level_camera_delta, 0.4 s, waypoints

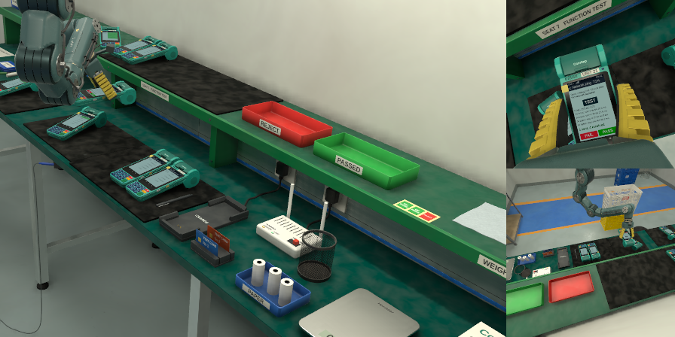R -420 647 1882, 39 87 30, 57 3 -82, 78. Base. Camera 827, 4 42 91, 100 -9 0

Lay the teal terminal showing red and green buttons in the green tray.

R579409497495543507490 B500500500
